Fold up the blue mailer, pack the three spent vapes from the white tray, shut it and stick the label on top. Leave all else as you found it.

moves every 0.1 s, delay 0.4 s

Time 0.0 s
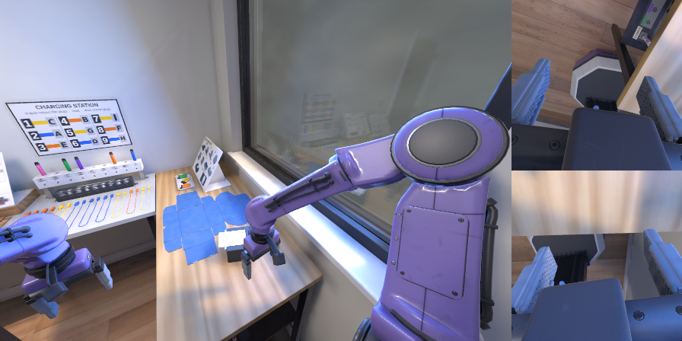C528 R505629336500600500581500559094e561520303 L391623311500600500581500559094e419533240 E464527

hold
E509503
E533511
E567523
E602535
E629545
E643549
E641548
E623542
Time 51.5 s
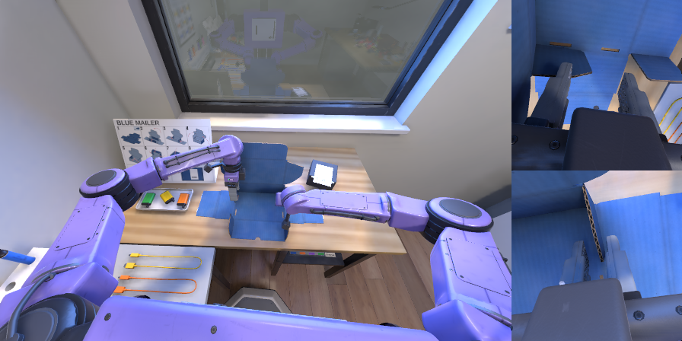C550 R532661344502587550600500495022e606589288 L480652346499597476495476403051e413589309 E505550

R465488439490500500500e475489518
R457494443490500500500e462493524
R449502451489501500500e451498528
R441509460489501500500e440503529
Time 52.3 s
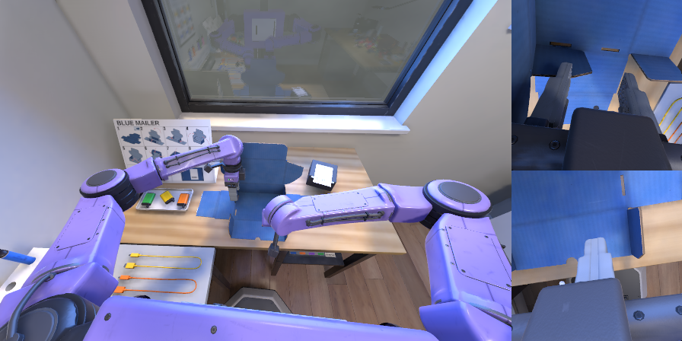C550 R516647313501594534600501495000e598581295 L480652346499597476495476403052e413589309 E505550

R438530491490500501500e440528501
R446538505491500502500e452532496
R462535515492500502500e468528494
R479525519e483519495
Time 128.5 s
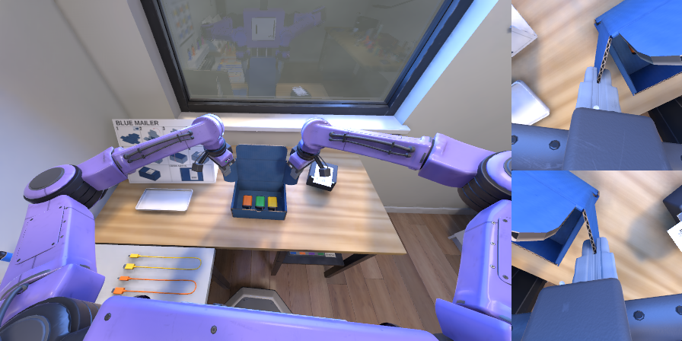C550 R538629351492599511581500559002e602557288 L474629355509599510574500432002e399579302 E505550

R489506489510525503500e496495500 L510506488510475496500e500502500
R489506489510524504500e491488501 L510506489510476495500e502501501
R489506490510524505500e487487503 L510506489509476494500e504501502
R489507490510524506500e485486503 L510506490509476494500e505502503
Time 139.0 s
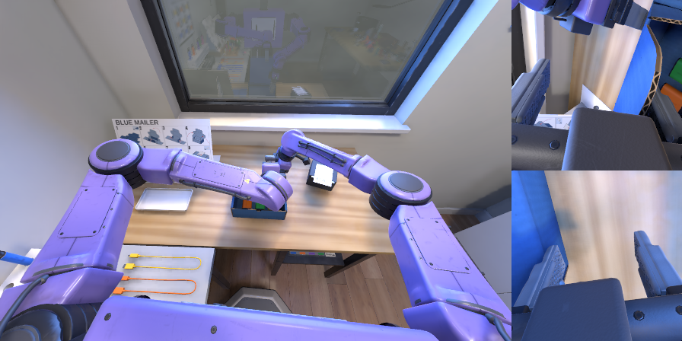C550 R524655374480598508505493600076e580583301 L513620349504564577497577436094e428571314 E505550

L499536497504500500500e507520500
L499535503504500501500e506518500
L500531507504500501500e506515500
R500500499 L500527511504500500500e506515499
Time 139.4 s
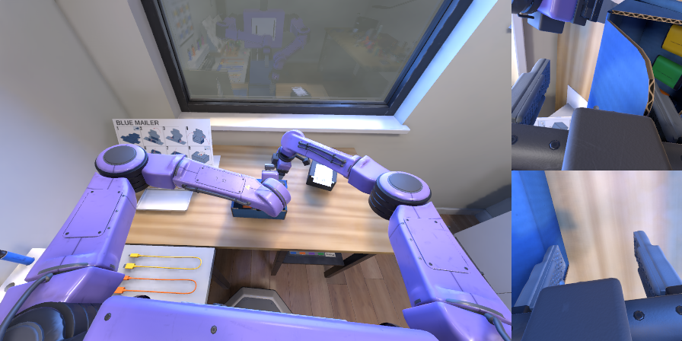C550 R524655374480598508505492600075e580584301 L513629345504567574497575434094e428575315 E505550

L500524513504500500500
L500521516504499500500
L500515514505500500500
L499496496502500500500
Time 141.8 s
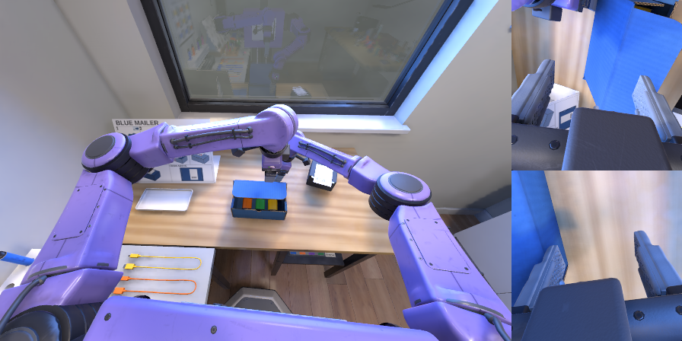C550 R524655374480598508505493600076e580584301 L512605342502594534495534406085e429567314 E505550

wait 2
L500515499496500501500
L500530498492501501500
L500543497489502501500e501526502
L500547497488502500500e501529502
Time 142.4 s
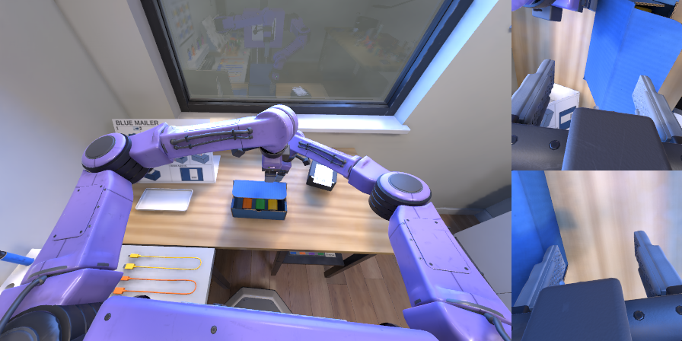C550 R524655374480598508505493600076e580584300 L512605342502594534495534406085e429567314 E505550

L500545497489501500500e502528501
L500541498491501500495e501524500
L500537500492500500500e504522500
L500535502494500501475e503523499
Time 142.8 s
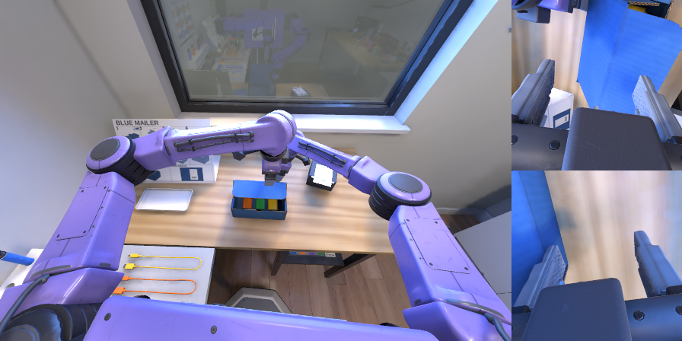C550 R524655374480598508505493600076e580584301 L512612342501596529494529404085e429570314 E505550

L500532501
L500529501499500500494
L500523500508500499500
L500518500516500499500
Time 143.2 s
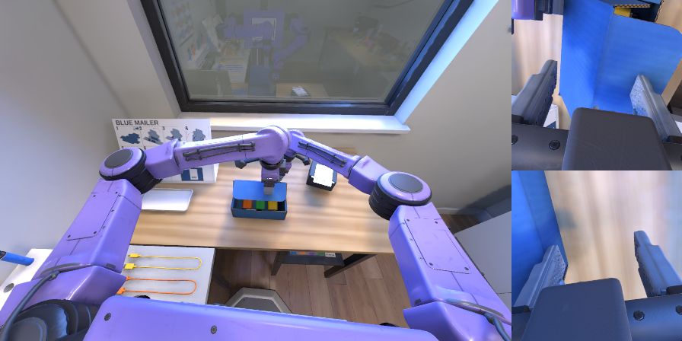C550 R524655374480598508505493600076e580584300 L512625341502598518493518402080e430578314 E505550

L499517498522500499500e490511497
L499517496524500499500e492511497
L499519494524500499500e491515496
L499520493525500498500
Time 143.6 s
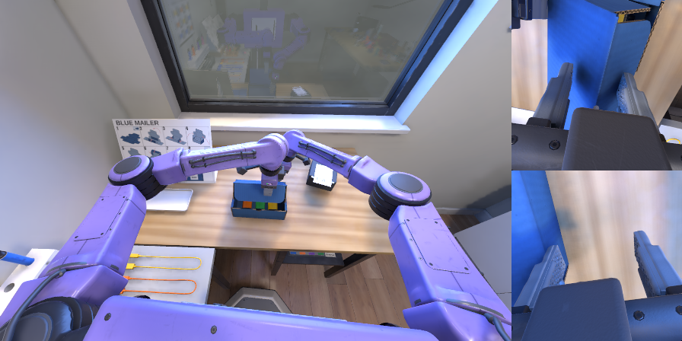C550 R524655374480598508505493600075e580584301 L512634341501599515493515401049e430583314 E505550

L499521493524500498500
L499521491521500498500
L499516490509500499500
R503499500 L499510488495500500509e500505499
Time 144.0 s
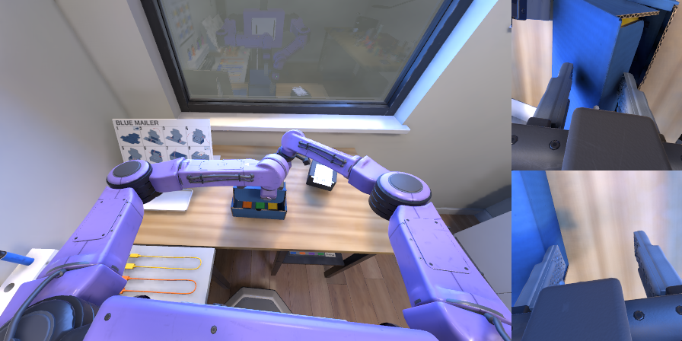C550 R524655374480598508505493600075e580584301 L512639340502593537493537407049e427587313 E505550

R520493500 L499505488483500501500e500501500
R539485501502501499500 L499503489478500502500e499500500
R551480501508504496500 L500507489477500502500
R552479498514507494500 L501511489478500501500
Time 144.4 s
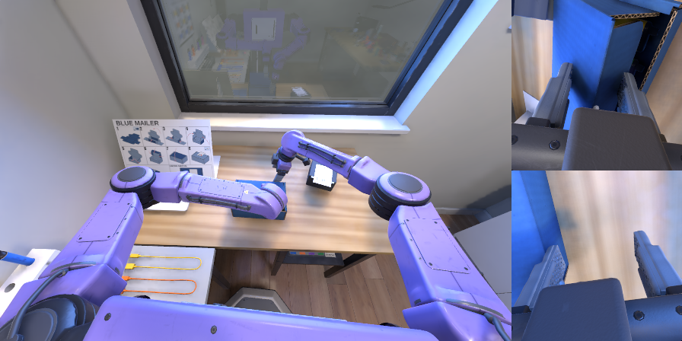C550 R524655374480598508505493600075e580584301 L512645337504582557494557418050e426591312 E505550

R547480491519509492500 L501515491480500501500
R540480483521510491497e553477471 L500517492484500500500
R532480472521510491500e548477469 L500517495489500501500
R525481465521510491500e542482469 L500517497
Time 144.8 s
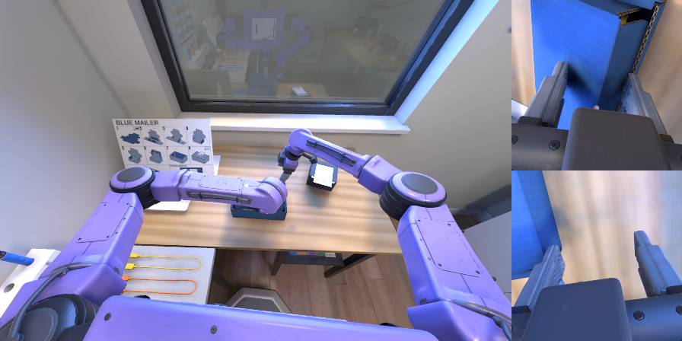C550 R533652374481598510506491599076e587581298 L512647334503591540493541409059e426591312 E505550

R520482459521510491500e537484469 L500514499
R518483458521511491500e529489473 L500511500
R522484464521511491500e526492474
R528486474522511490500e522498477 L500506500
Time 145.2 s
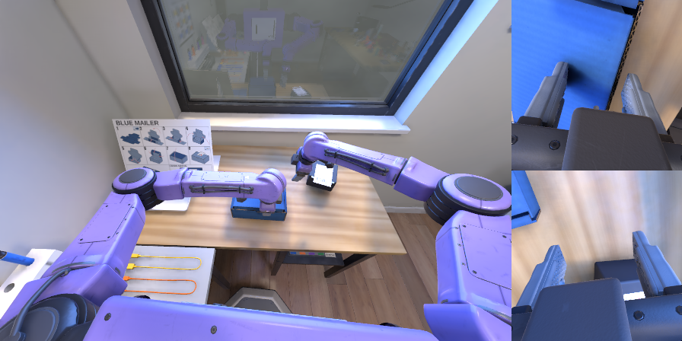C550 R546646370492594532514469594073e604574290 L512651331502597523493523403059e427592312 E505550

R536493489522510490500e518506480
R541502500522510490500
R544511505522511490500
R543515507521510491500
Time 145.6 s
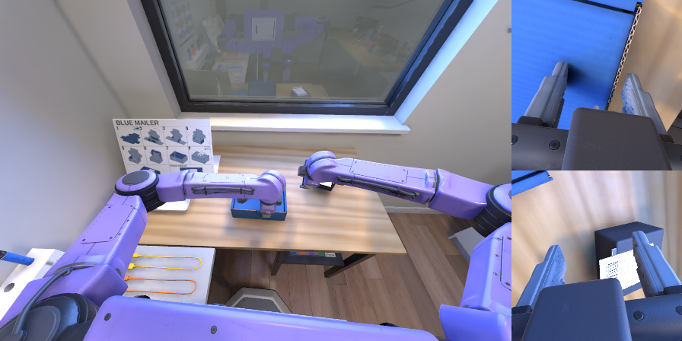C550 R553640358505585553519447583073e614570281 L512654331502598521493522403059e428594312 E505550

R532513504515507493500
R519508502509504496500
hold
hold
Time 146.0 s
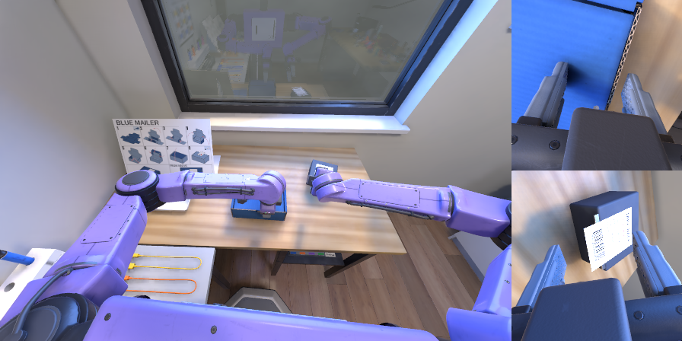C550 R564639355520569570521427565073e620572275 L512654332502597522493522403059e428594312 E505550

hold
hold
hold
R500501502
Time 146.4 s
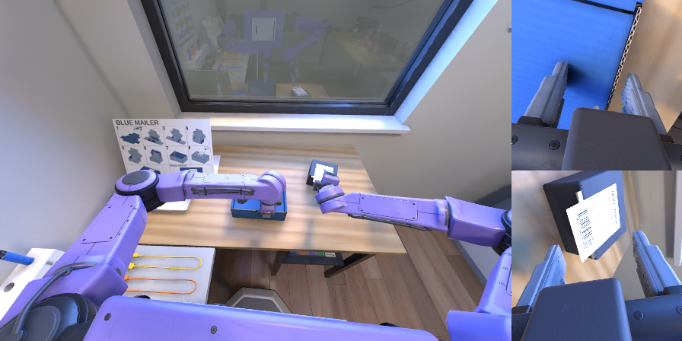C550 R572642356529557577520418554073e621575274 L512654331501597522493522403059e428594312 E505550

R501501503
hold
R501501502
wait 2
R504507509 L496485497e496492501
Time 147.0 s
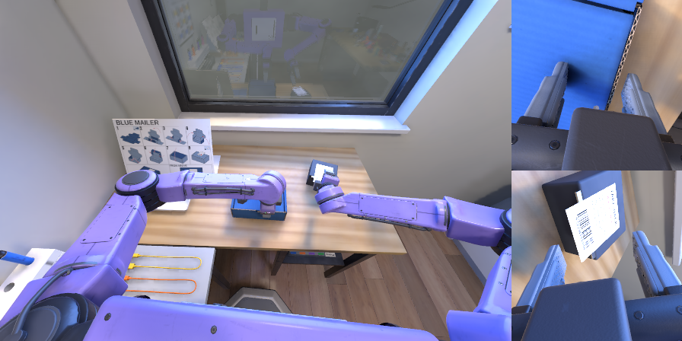C550 R572642356529557577520418553073e621575274 L512654331502597522493522403059e428594312 E505550

R507514517 L490467497e487484501
R510519525 L475460507497500500500
R509520525 L461465519495500500460
R506514518 L449477530493500500460e461487491
R504508510500500500460 L444484537491500501462e460492488
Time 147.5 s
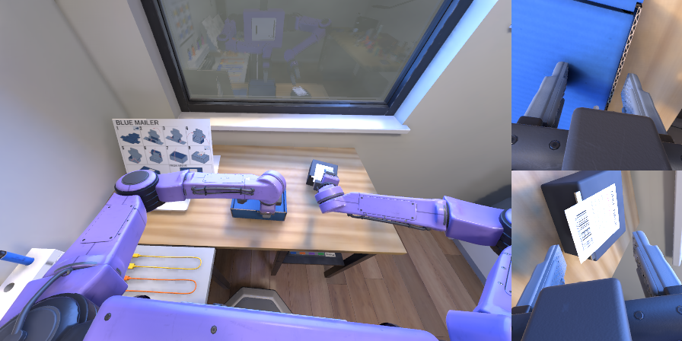C550 R573643357529557577520418553073e621575274 L511653331501598522493522403059e427593312 E505550

R501503504500500500460 L442488539490500501500e464495487
R501501501500500500460 L442490540489500501500e470495488
R501500500500500500464 L442491539489500501500e476494490
R500498500 L445492537489500501500e482495492
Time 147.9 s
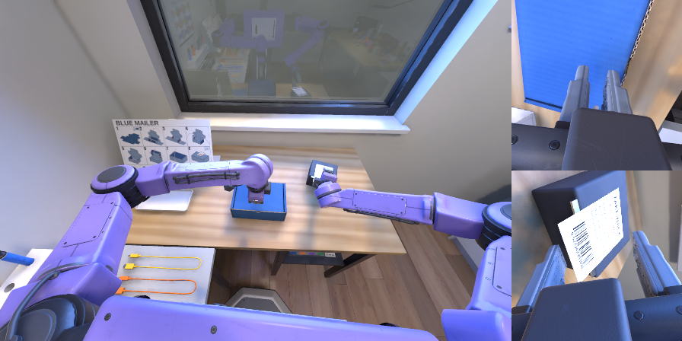C550 R576649364529557577520418554073e618577277 L500643336502599517493517402016e419588311 E505550

R501481501 L459493528
R501466503e506489492
R501450502e509483488
R500446499e509481487
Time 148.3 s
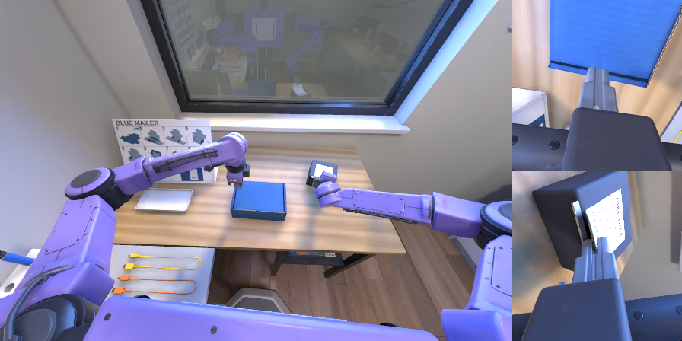C550 R575649364529558576520418554000e618577278 L482640349501600505493505400000e408586307 E505550

R500457499e506486491
R499475499
hold
hold
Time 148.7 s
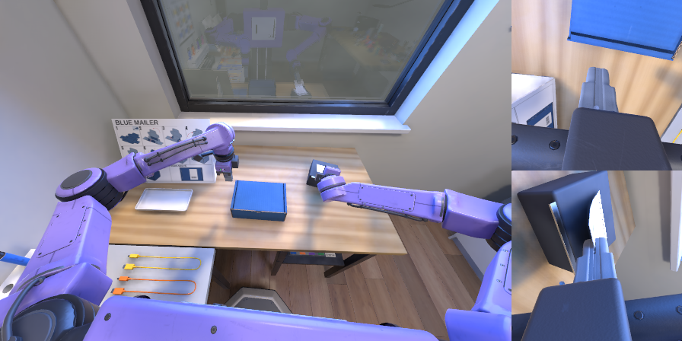C550 R576639364529558576520418554000e619574275 L475638354500600500493500400000e406585305 E505550

L500501500
hold
hold
R500500500
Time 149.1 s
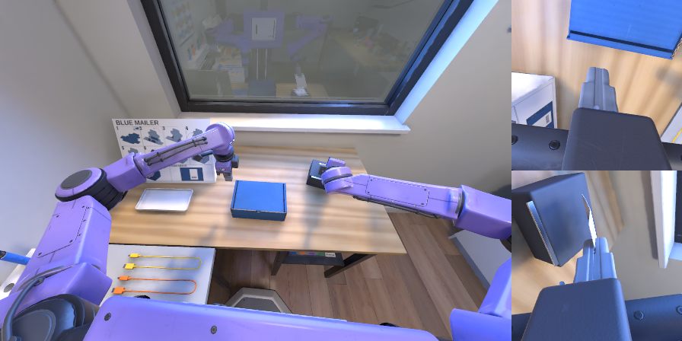C550 R576630365529558576520418554000e621570273 L475638354500600500493500400000e406585306 E505550

R500500500
R500500499
hold
hold
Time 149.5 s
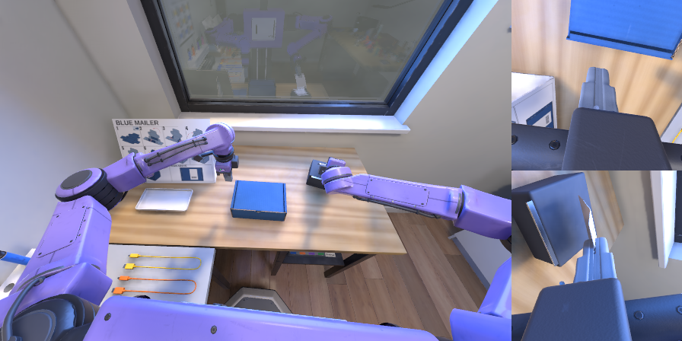C550 R576630365529557577520418554000e621570273 L474638354500600500493500400000e406585306 E505550

hold
hold
R480499489500497500500
R459498478500495500500
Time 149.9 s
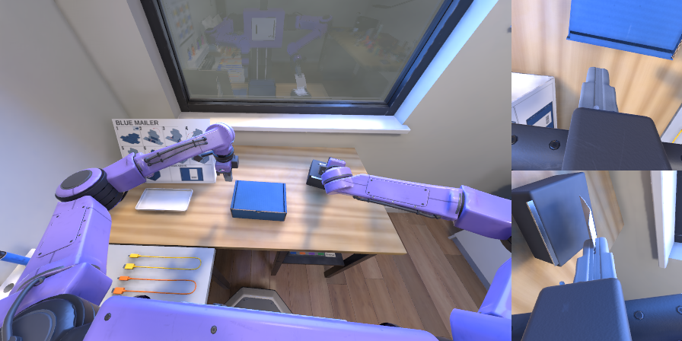C550 R576630364529557576520418554000e621570273 L474638354500600500493500400000e406585306 E505550

R441497468500492500500
R434496465500492500500e482500522
R432496464500491500500e478500525
R432497464500492500500e473501529
R432498464500491500500e467503531
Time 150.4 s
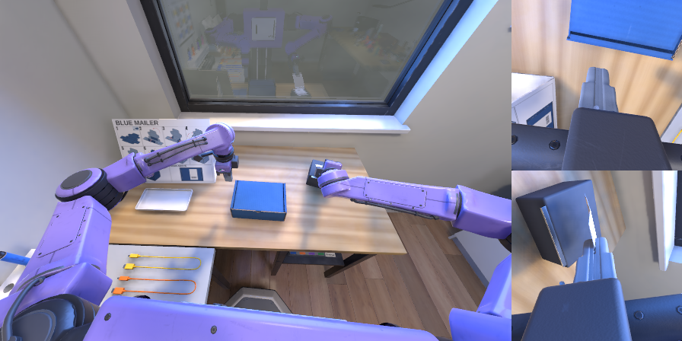C550 R569630361527558577519418554000e620570274 L474638354500600500493500400000e405585306 E505550

R431498466500491500500e461502533
R429499472500491500500e456504534
R427501479500491500500e447504535
R425503489500492500500e441507534
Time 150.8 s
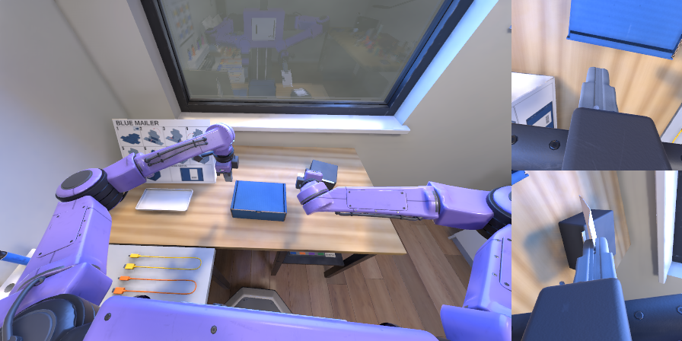C550 R548629350520557579514418556000e614570281 L474639354500600500493500400000e406585306 E505550

R427505497500492500500e442508529
R445505500e455508520
hold
hold
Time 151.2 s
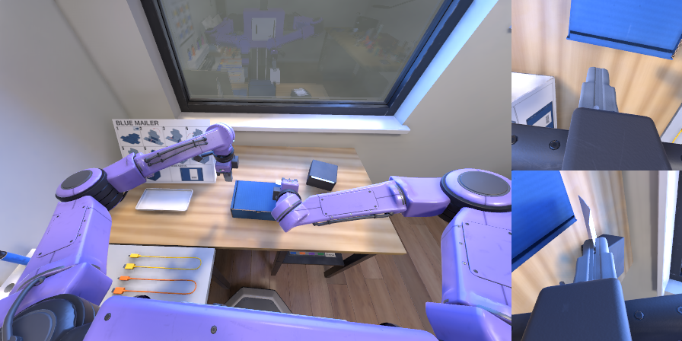C550 R526629342512557581508418557000e602571292 L474639354500600500493500400000e406586306 E505550

R498500500500499501500
hold
R500500500
hold
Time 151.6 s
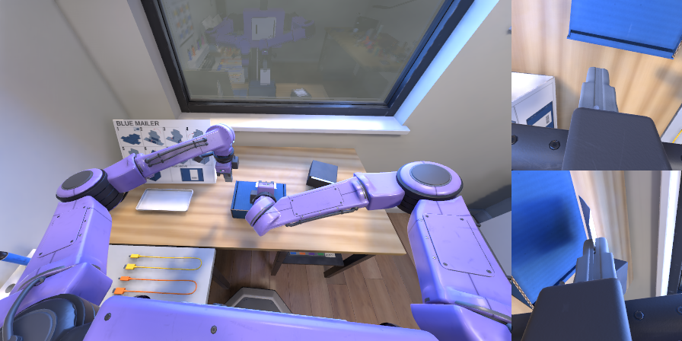C550 R510631342508557582505418557000e587574299 L475639354500600500493500400000e406586305 E505550

R500504500
R500507500
R501511500
R500513499 L504500500
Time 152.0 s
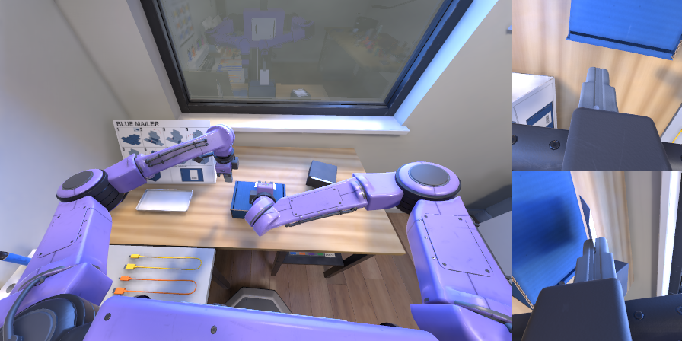C550 R510632342507558582505418557000e586574299 L474640354500600500493500400000e406586306 E505550

R500516494 L519502500
R499518489 L539505500
R499520486e496513501 L555507499e543504518
R500521486e495514501 L563509499500501500500e551506518
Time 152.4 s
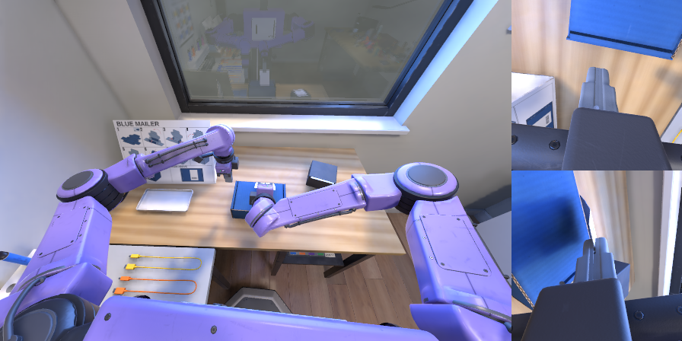C550 R510634342507557582505418557000e585575299 L474640354500600500493500400000e406586306 E505550

R500522488e495515500 L566509498e555507516
R499522490e495514500 L564511498e556506513
R499523492 L557519498e552510508
R499521494 L547528499e544515503
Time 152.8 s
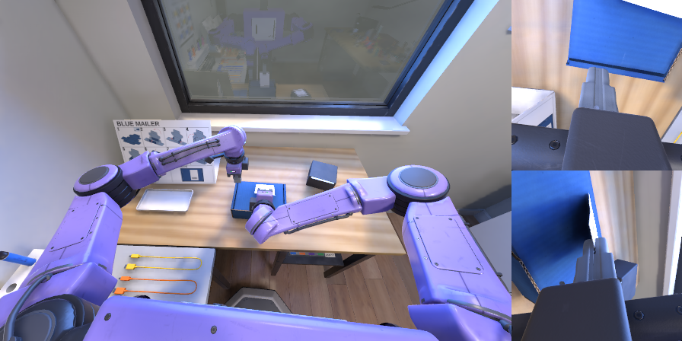C550 R510639339507557582505418557000e584577300 L486641354500600500493500400000e413586309 E505550

R500515497 L531532499
R500508498500500500514 L516530500
L506521500
R500497496 L501510500
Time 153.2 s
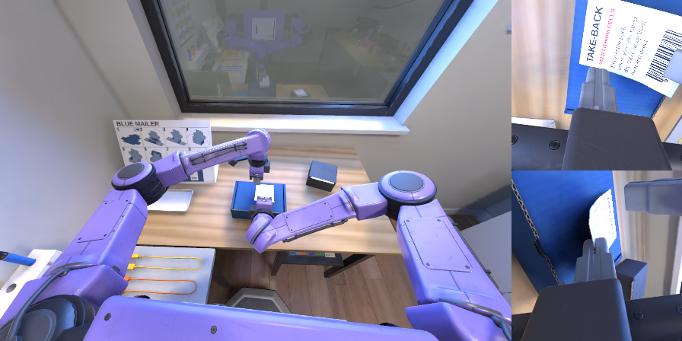C550 R509646336507557582505418557000e583582300 L505645353500600500492500400000e429588313 E505550

R502486484 L500498496
R507475473 L500491490
R523469474e526486493 L499489478e487497500
R539469484500500500540e543480485 L497491468e482498499
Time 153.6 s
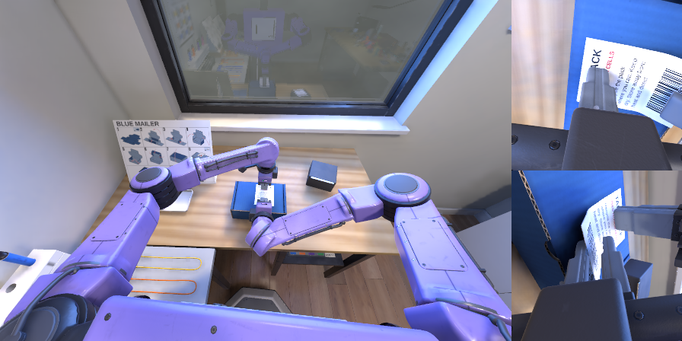C550 R509649335507557582505418557014e582584300 L510653353500600500492500400000e437592313 E505550

R554474498500500499540e558476476 L497503471e486504498
R562481509500500499534e564474467 L498514481e492508497
R565487517e566476460 L500516493
R566491520 L500510498
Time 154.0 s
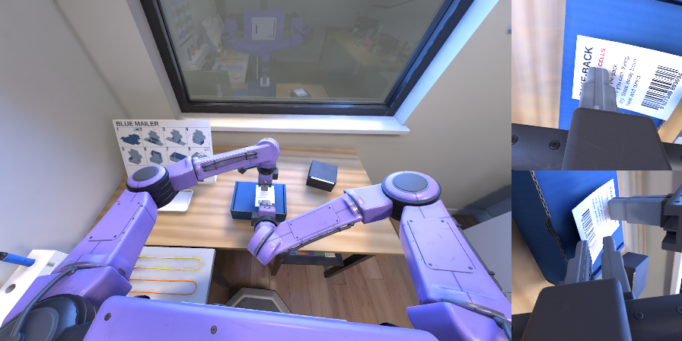C550 R512642328507557582505418557014e584582299 L510651350500600500492500400000e435591313 E505550

R565492521 L499496496
R565493521 L499489490
R565493521 L498488478
R562493519 L497491469e487495499
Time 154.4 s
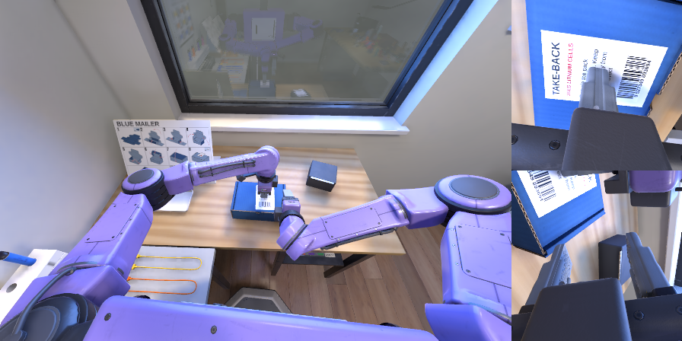C550 R531636331507558582504418557060e603575291 L510653344500600500492500400000e432593312 E505550

R545495514 L498504471e491502498
R526497508 L498515482e495509497
L499516492e500509498
L498508498
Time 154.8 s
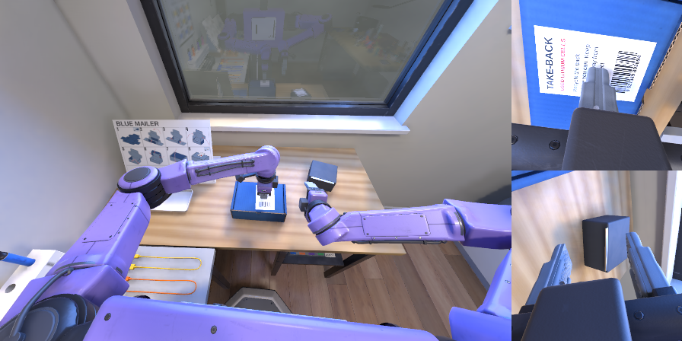C550 R551634337507558581504418558060e620569274 L509651340500600500492500400000e430591312 E505550

L496483500
L489463501500500500540e489480502
L472453502500500500540e473475499
L453457503500500500540e458476493
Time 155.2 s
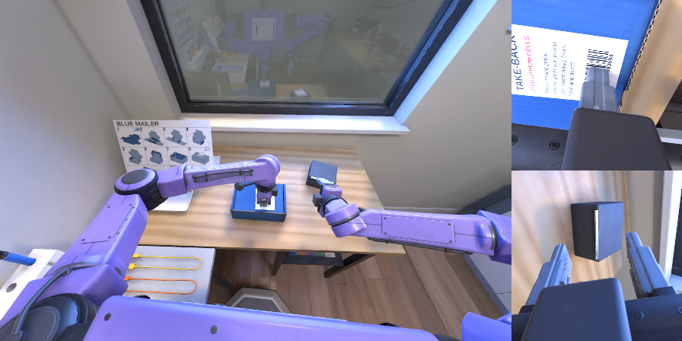C550 R560633340507558581504418557060e627568264 L509653334500600500492500400000e428593312 E505550

L438468504499500500520e445484485
L429475505e441486479
L426479505e440490473
Re501503498 L425481505e442490468
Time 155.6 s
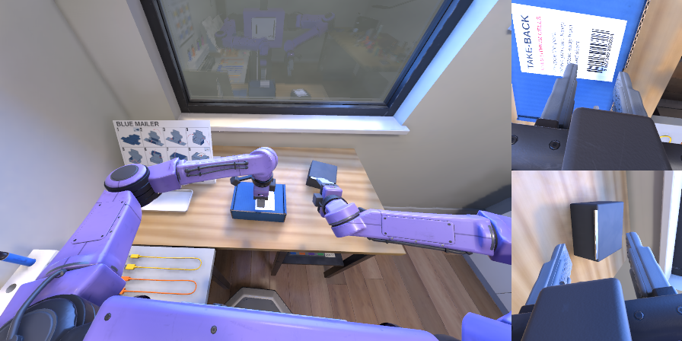C550 R560633340507558581504418557060e626569263 L504644335500600500492501400054e425589312 E505550

L426482504e446489466
L429483504e452491465
L447487503
hold
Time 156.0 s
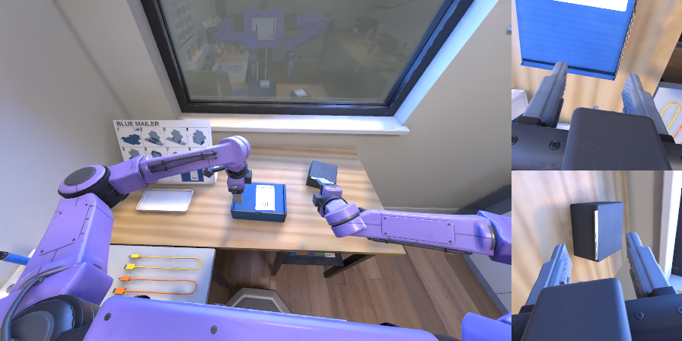C550 R560633340507558581504418557060e627569263 L484636336501600500492500400060e408584307 E505550

L487497501500500501500
hold
hold
hold
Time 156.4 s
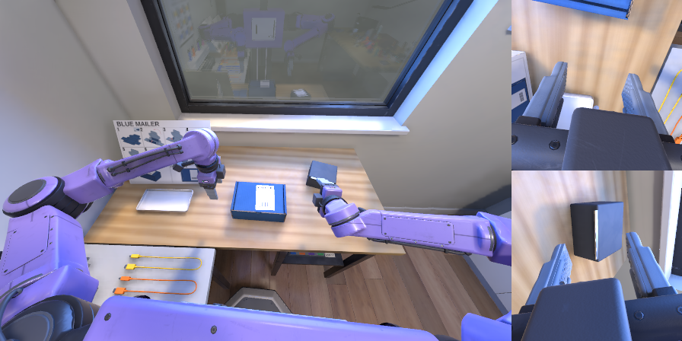C550 R560633340507557582504418557060e627570263 L464631338501600500492500400060e392581296 E505550

hold
hold
hold
hold
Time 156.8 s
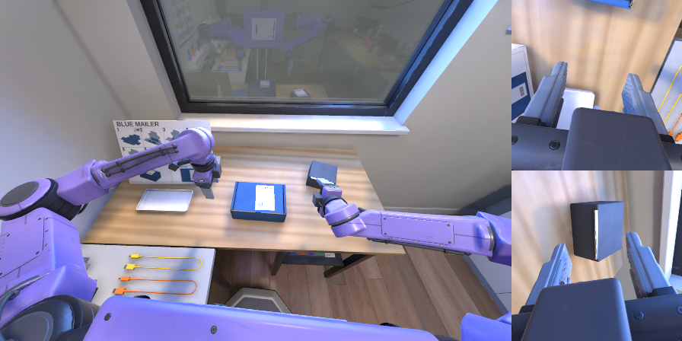C550 R560634340507558581504418557060e627570263 L462631338500600500492500400060e389581295 E505550

hold
hold
hold
hold
hold
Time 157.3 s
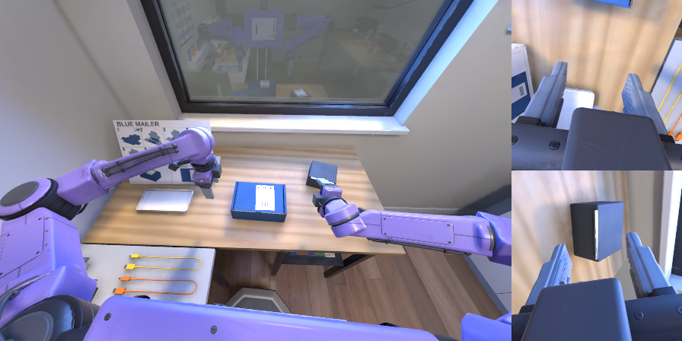C550 R560633340507558581504418557060e627570263 L462631338500600500492500400060e390581295 E505550

hold
hold
hold
hold
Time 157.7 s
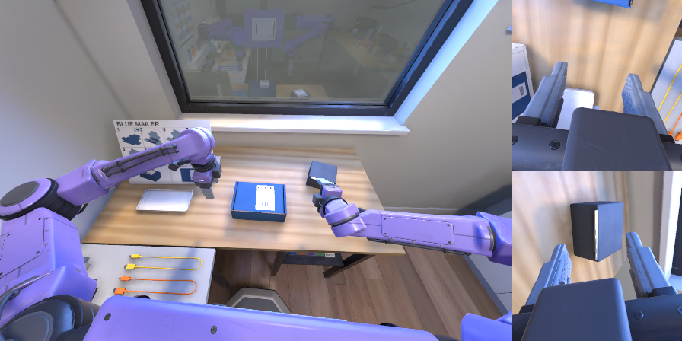C550 R560633340507558581504418557060e627570263 L462631338500600500492500400060e390581295 E505550

hold
hold
hold
hold
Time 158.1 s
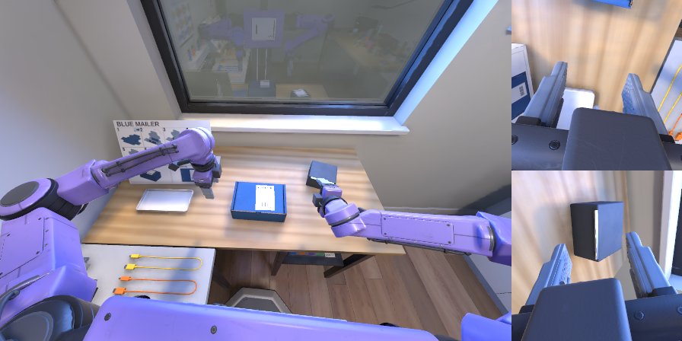C550 R560633340507558581504418557060e627570263 L462631338500600500492500400060e390581295 E505550

done
